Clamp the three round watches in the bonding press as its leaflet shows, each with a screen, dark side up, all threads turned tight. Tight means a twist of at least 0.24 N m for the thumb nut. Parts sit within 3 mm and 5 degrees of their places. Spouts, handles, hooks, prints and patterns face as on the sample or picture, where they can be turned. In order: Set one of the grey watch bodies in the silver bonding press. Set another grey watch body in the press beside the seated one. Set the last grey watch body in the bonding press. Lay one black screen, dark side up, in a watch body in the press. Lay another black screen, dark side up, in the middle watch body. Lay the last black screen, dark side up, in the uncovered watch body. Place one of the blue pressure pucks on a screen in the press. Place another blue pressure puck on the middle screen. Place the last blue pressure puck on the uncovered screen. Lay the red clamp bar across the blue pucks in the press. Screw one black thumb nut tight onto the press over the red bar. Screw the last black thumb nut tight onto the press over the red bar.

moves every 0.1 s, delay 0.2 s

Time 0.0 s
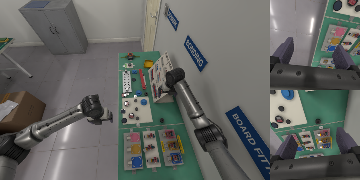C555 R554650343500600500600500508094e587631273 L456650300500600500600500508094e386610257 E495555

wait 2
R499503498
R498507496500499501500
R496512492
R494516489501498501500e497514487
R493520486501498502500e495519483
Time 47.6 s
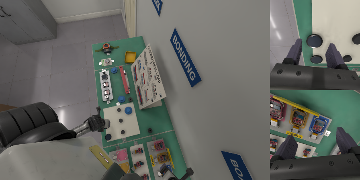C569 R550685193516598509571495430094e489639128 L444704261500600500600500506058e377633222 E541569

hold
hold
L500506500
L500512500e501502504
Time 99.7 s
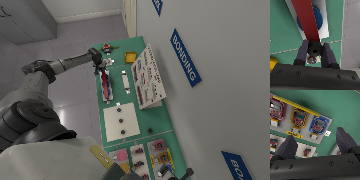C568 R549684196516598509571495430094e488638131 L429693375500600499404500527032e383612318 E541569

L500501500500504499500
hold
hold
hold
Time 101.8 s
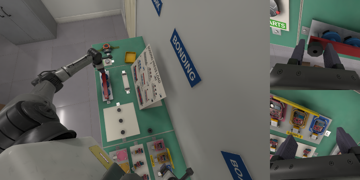C569 R550685194516598509571495430094e489639127 L429695372501600500549500413046e388627305 E541569

L501500500500445500500
L500500500500445500500
L500500500500445500500
L500500500499445500500
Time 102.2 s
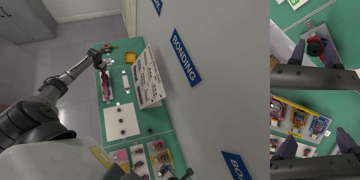C569 R550685194516598509571495430094e489639127 L429695372501600500594499466046e391632302 E541569

L500500500499445500500
L500500500500445501500
L500500500500445501500
L501500500500445500500
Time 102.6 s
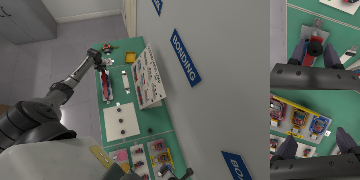C569 R550685194516598509571495430094e489639127 L429695372501600500586500552046e399640297 E541569

L500500500500445500500
L500500500500445500500
L500501500500445500500
L500500500499445500500
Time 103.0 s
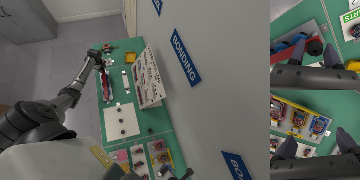C569 R550685194516598509571495430094e489639127 L429694372501600500532500595046e406645294 E541569

L500500500499445501500
L501500501500445501500
L501501500500445500500e528506497
L500500500500448500481
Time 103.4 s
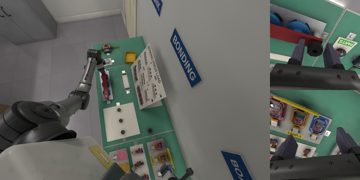C569 R550685194516598509571495430094e489639127 L429695372501600500446501584046e421650291 E541569

L499500500500460501500
L500500500500476501500
L501500500500489500500
hold
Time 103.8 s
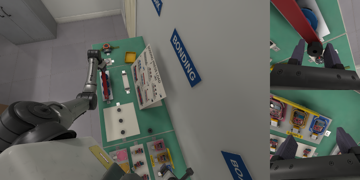C569 R550685194516598509571495430094e489639127 L429695372501600500410501543046e429652291 E541569

L500500500
hold
hold
L500500500500500500493
L500500500500500500504
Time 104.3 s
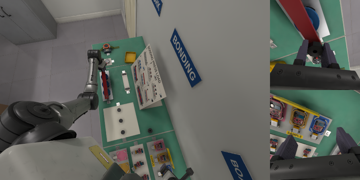C569 R550685194516598509571495430094e489639127 L429695372501600500407501538032e431652291 E541569

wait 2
L500500500500512500500
L500500500500526500500
L500500500500540500500e475497501
L500500500500549500500
L500500500500554500500
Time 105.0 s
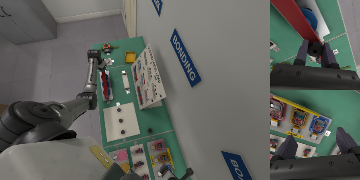C569 R550685194516598509571495430094e489639127 L429695372501600500415501553032e428651291 E541569

L500500500501555500500
L500500500501555500500
L500500500501555500500e470489506
L500500500501555500500
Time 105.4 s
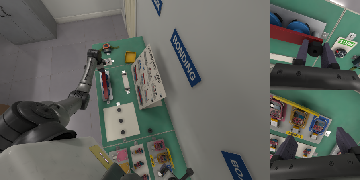C569 R550685194516598509571495430094e489639127 L429695372501600500474501596032e416649292 E541569

L500500500501554500500
L500500500501555499500
L500500500501555499500
L500500500501555499500
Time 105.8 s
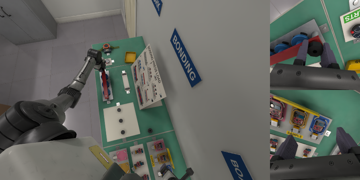C569 R550685194516598509571495430094e489639127 L429695372500600499559500581032e403642295 E541569

L500500500501554499500
L501500500501554499500
L501500500501555499500
L501500500501555499500
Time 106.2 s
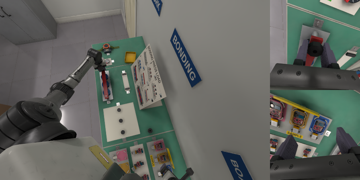C569 R550685194516598509571495430094e489639127 L429695372500600499599500516032e395636299 E541569

L501500500500555499500
L501500500500555499500
L501500500500555499500
L501500500500555499500
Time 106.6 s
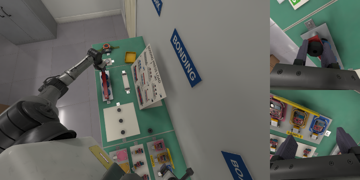C569 R550685194516598509571495430094e489639127 L429695372500600500586500449032e391631303 E541569

L501500500500555499500
L501500500500555499500
L501500500500555499500
L501500500500555499500
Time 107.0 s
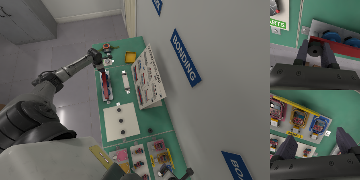C569 R550685194516598509571495430094e489639127 L429695372500600500524500403032e387625307 E541569

L501500500500555499500
L501500500500555499500
L501500500500554499500
L501500500500555499500
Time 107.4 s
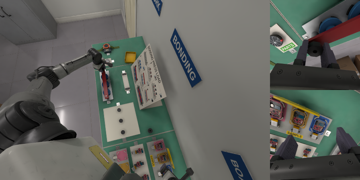C569 R550685194516598509571495430094e489639127 L429695372500600500447500415032e385619310 E541569

L501500500500555499500
L501500500500555499500
L501500500500553499514
L500500500500540499500
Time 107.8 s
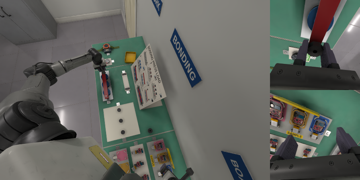C569 R550685194516598509571495430094e489639127 L429695372500600500403500478032e384615313 E541569

L500500500500524499500
L500500500500511500500
hold
hold
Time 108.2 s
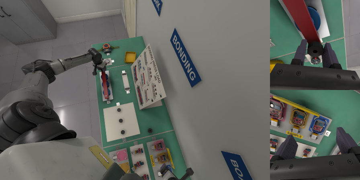C569 R550685194516598509571495430094e489639127 L429695372501600500407501537046e384613315 E541569

hold
hold
L500500500500488500500
L500500500500474500500
L500500500499459500500
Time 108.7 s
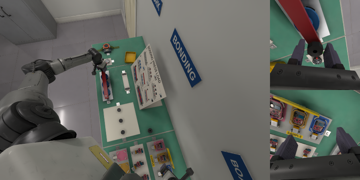C569 R550685194516598509571495430094e489639127 L429695372500600500407500537046e384613315 E541569

L500500500499450500500
L500500500500445500500e501511492
L500500500500444500500
L500501499500444500500
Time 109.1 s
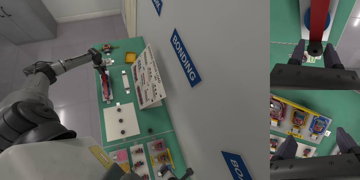C569 R550685194516598509571495430094e489639127 L429695372501600500406500466046e384616313 E541569

L500500500500444500500
L500500500500444500500
L501500500499444500500
L501500500499444500500
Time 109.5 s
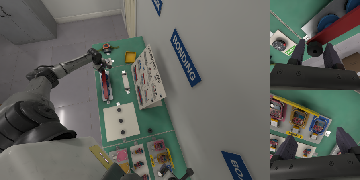C569 R550685194516598509571495430094e489639127 L429695372501600500450501413046e385619310 E541569

L500500500499444500500
L500500500500444501500
L500500500500444501500e508516489
L500500500500445500500
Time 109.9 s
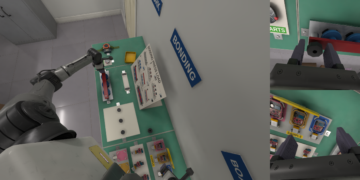C569 R550685194516598509571495430094e489639127 L429695372501600500538499408046e387625306 E541569

L500501500500444500500
L500500500500444500500
L500500500499444500500
L500500500499444500500
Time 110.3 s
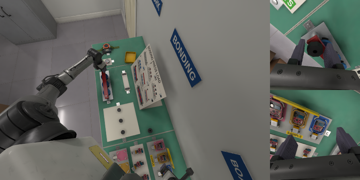C569 R550685194516598509571495430094e489639128 L429695372501600500589500455046e390630303 E541569

L500500500500444500500
L501500500500444500500
L500500500500445501500
L500500500500444501500
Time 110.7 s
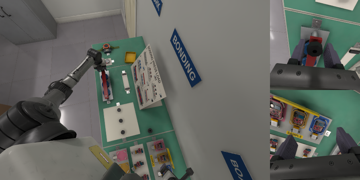C569 R550685194516598509571495430094e489639127 L429695372501600500594499533046e395637299 E541569

L500500500500444500500
L500501500500444500500
L500500500499444500500
L500500500499444500500
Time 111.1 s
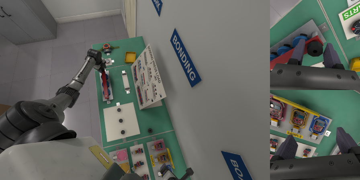C569 R550685194516598509571495430094e489639127 L429695372501600500541500591046e404644295 E541569

L501500500500447500481
L501501500500461501500
L500500500500475501500
L499500500500489500500
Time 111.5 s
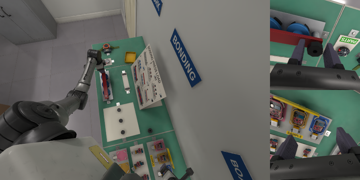C569 R550685193516598509571495430094e489639127 L430695372501600500461501592046e417649291 E541569

L500500500500497500500
L500500500500500500500
hold
L500500500500500500493
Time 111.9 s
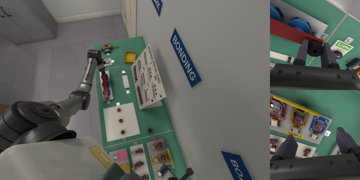C569 R550685194516598509571495430094e489639127 L429695372501600500452501588032e419650291 E541569

L500500500500500500504
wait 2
L500500500500512500500
L500500500500526500500
L500500500500541500500e476492504
L500500500500550500500
L500500500500555500500
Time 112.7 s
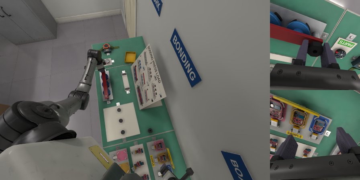C569 R550685194516598509571495430094e489639127 L429695372501600500475501597032e414648292 E541569

L500500500501556500500
L500500500501556500500
L500500500501556499500
L501500500501556499500
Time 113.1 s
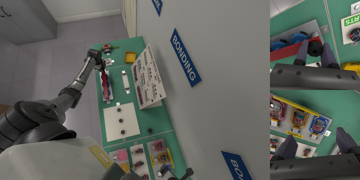C569 R550685194516598509571495430094e489639127 L429695372500600500551500586032e403643295 E541569

L501500500501555499500
L501500500501555499500
L500500500500556499500
L500500500500556499500
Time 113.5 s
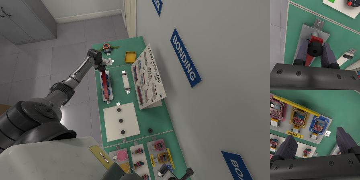C569 R550685194516598509571495430094e489639127 L429695372500600500597500523032e395636299 E541569

L501500500501556499500
L501500500500556499500
L501500500500556499500
L501500500500556499500
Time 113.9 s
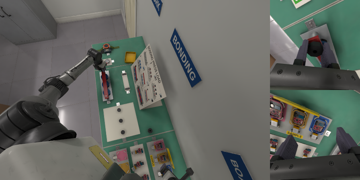C569 R550685194516598509571495430094e489639127 L429695372500600500584500445032e390630304 E541569

L501500500500556499500
L501500500500555499500
L501500500500556499500
L501500500500556499500
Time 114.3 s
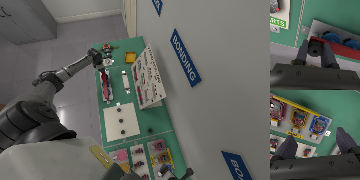C569 R550685194516598509571495430094e489639127 L429695372500600500518500402032e386623308 E541569

L501500500500556499500
L501500500500555499500
L501500500500556499500
L501500500500556499500
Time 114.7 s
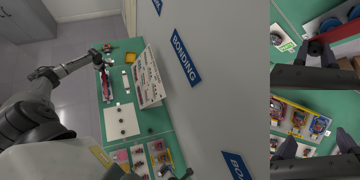C569 R550685194516598509571495430094e489639127 L429695372500600500442500418032e385618311 E541569

L501500500500556499500
L501500500500556499500
L500500500500553499514
L500500500500540499500
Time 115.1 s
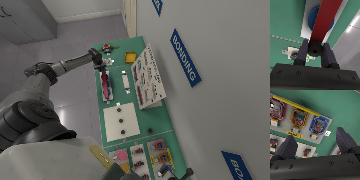C569 R550685194516598509571495430094e489639127 L429695372500600500401500485032e384614314 E541569

L501500500500525499500
L501500500500512499500
hold
L499500500
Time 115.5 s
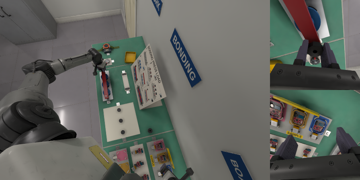C569 R550685194516598509571495430094e489639127 L429695372500600500406500533035e384613315 E541569

hold
hold
hold
L500500500500488500500
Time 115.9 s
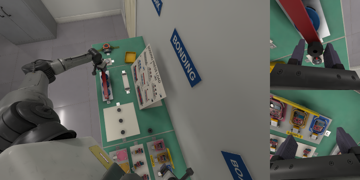C569 R550685194516598509571495430094e489639127 L429695372501600500407501537046e384613315 E541569

L500500500500474500500
L500500500499460500500
L500500499499450500500
L500500500500446500500
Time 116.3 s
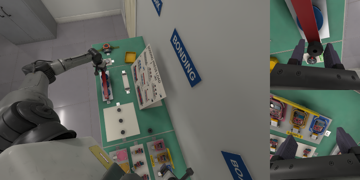C569 R550685194516598509571495430094e489639127 L429695372501600500400501504046e384614314 E541569

L500500500500445501500e502512492
L500500500499445500500
L501501500500445500500
L500500500500444500500
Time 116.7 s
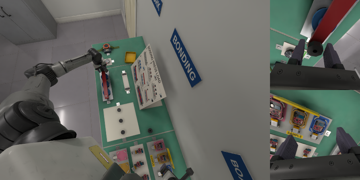C569 R550685194516598509571495430094e489639127 L429695372501600500420500440046e384617312 E541569

L500500500500444500500
L500500500499445500500
L500500500499445500500
L500500500500445500500
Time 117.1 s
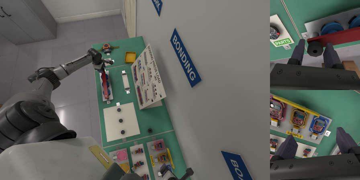C569 R550685194516598509571495430094e489639127 L429695372501600500498500400046e386622308 E541569

L500500500500445501500
L501501500499444500500
L500500500499444500500
L500500500500445500500
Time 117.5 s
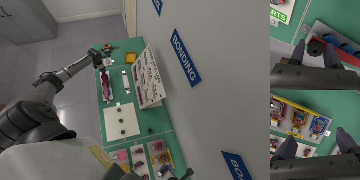C569 R550685194516598509571495430094e489639127 L430695372501600500570499429046e389628305 E541569

L500500500500445501500
L500500500500445500500e515518488
L500500500500445500500
L500501499499445500500
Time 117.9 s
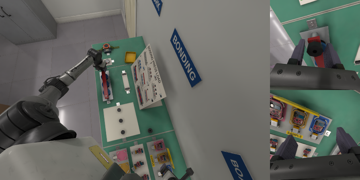C569 R550685194516598509571495430094e489639127 L429695372500600500600500490046e391632302 E541569

L501500500499445500500
L500500501500445500500
L500500500500445501500
L500500500500444501500
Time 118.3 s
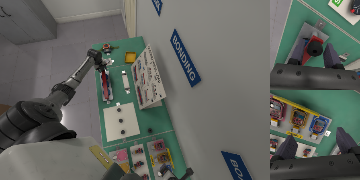C569 R550685194516598509571495430094e489639128 L429695372501600500570499572046e401641296 E541569

L501500500500445500500
L500500500500445500500
L500500500499445500500
L500500500499445500500e526509496
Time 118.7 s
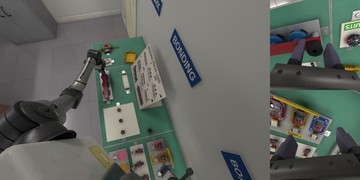C569 R550685194516598509571495430094e489639127 L429696372501600500507500600046e408646293 E541569

L500500500500445501500
L500500500500445501500
L501500500500447500481
L501501500499460500500
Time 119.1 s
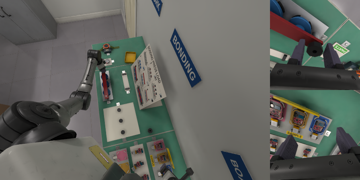C569 R550685193516598509571495430094e489639127 L429695372501600500426501568046e423651291 E541569

L500500500500476501500
L500500500500489501500
hold
L500500500
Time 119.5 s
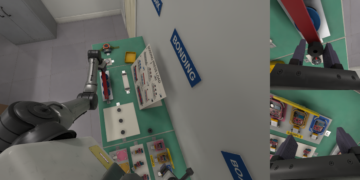C569 R550685194516598509571495430094e489639127 L430695372501600500406501533038e430652291 E541569

hold
hold
L500500500500500500493
L500500500500500500504
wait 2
L500500500500513500500
L500500500500527500500
L500500500500540500500
